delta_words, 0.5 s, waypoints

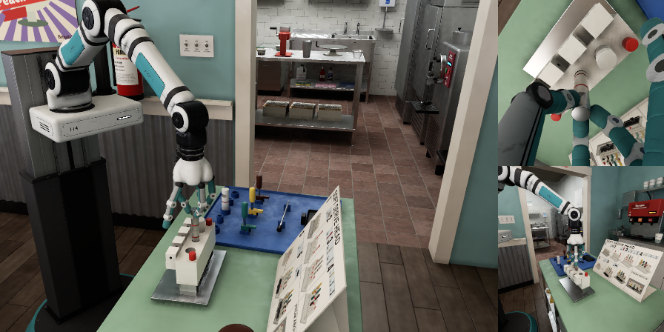R -136 545 983, 0 100 -1, 93 -1 -36, 14, tips 0 -15 146, 90 -29 145, 9 13 146, -9 12 146, -90 -29 145. Camera 756, 0 39 92, 100 -1 0

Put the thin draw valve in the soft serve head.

R down 46 cw 1 close 14t500513492i500500500m494491495r508489492l500500500
